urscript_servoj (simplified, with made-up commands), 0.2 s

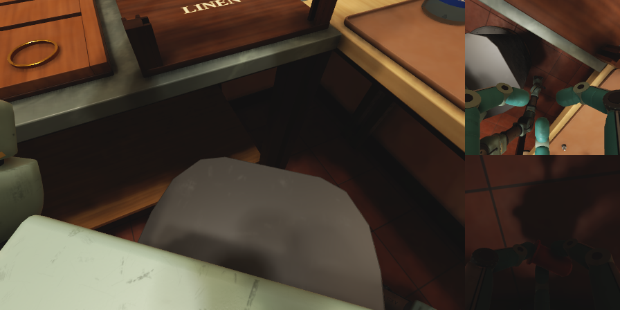R joints 12 37 -78 63 -158 36 42, 230 -321 63, 7 2 -100, -100 -4 -7, 23, tips 0 -19 145, 18 10 146, -17 9 146. L joints 139 7 -97 74 -89 128 31, 404 -12 959, 0 0 -100, 99 13 0, 36, tips 0 26 132, 22 -13 133, -22 -13 132. Torso joints 18. Base. Head 14 57. Camera 91 16 1040, 53 14 -84, 25 -97 0
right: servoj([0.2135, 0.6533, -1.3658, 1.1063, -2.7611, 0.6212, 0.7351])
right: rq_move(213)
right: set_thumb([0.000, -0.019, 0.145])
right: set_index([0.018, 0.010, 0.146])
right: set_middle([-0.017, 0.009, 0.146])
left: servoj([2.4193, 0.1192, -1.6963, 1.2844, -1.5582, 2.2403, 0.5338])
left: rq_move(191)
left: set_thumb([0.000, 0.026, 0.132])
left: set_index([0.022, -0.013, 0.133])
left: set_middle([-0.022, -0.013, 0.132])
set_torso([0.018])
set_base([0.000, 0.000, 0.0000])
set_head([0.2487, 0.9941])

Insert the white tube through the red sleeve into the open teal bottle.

right: servoj([0.2142, 0.6534, -1.3662, 1.1065, -2.7600, 0.6211, 0.7344])
right: rq_move(240)
right: set_thumb([0.000, -0.012, 0.143])
right: set_index([0.005, 0.004, 0.140])
right: set_middle([-0.005, 0.002, 0.139])
left: rq_move(190)
left: set_thumb([0.000, 0.026, 0.133])
left: set_middle([-0.022, -0.012, 0.132])
set_base([0.000, 0.000, -0.0034])
